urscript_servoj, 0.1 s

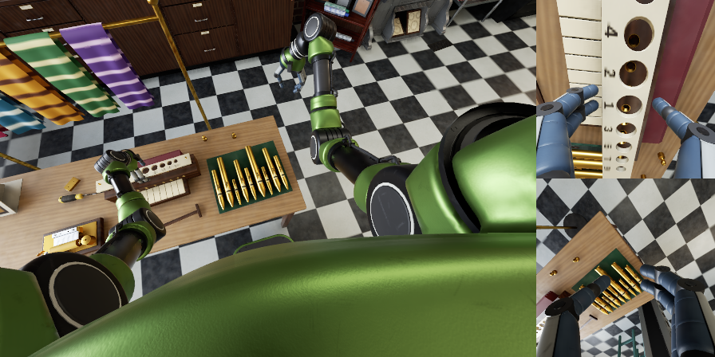R joints 11 37 79 37 -97 123, 689 -277 390, -1 0 -100, -55 -84 0, 39, tips 0 -29 145, 12 27 147, -12 27 147. L joints 25 24 57 19 -44 150, 623 439 130, -1 -1 -100, 100 7 -1, 72, tips 0 45 145, 12 -44 146, -12 -44 147. Torso joints 816. Base. Head -16 68. Camera 90 -15 1016, 35 -10 -93, -28 -96 0
servoj([0.2007, 0.6426, 1.3786, 0.6455, -1.6955, 2.1405]) # right
rq_move(175) # right
set_thumb([0.000, -0.029, 0.145]) # right
set_index([0.012, 0.027, 0.147]) # right
set_middle([-0.012, 0.027, 0.147]) # right
servoj([0.4279, 0.4151, 0.9865, 0.3316, -0.7668, 2.6264]) # left
rq_move(109) # left
set_thumb([0.000, 0.045, 0.145]) # left
set_index([0.012, -0.044, 0.146]) # left
set_middle([-0.012, -0.044, 0.147]) # left
set_torso([0.816])
set_base([0.000, 0.000, 0.0000])
set_head([-0.2795, 1.1896])

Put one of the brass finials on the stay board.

rq_move(174) # right
set_index([0.012, 0.028, 0.147]) # right
set_middle([-0.012, 0.028, 0.147]) # right
servoj([0.4284, 0.4050, 1.0228, 0.3232, -0.7917, 2.6378]) # left
rq_move(105) # left
set_thumb([0.000, 0.047, 0.145]) # left
set_index([0.012, -0.046, 0.146]) # left
set_middle([-0.012, -0.046, 0.146]) # left
set_base([0.000, 0.000, -0.0003])
